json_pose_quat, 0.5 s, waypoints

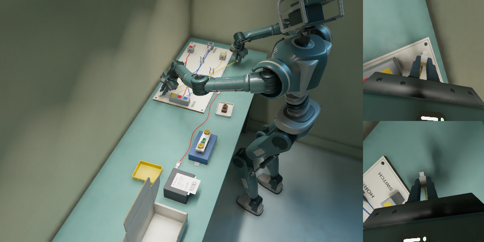R 494 -263 835, 9 -30 -95, -99 1 -10, 15. L 639 312 842, 34 27 -90, 93 -25 28, 15. Base. Camera -396 1330 2106, 45 -52 -72, -75 -66 0
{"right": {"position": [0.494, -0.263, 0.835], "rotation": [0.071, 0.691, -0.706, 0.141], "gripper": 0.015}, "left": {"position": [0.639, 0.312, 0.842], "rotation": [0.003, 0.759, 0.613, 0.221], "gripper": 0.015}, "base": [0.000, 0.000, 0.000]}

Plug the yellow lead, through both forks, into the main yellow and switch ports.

{"right": {"position": [0.522, -0.192, 0.840], "rotation": [0.100, 0.755, -0.628, 0.158], "gripper": 0.000}, "left": {"position": [0.626, 0.260, 0.845], "rotation": [-0.104, 0.653, 0.732, 0.167], "gripper": 0.000}}
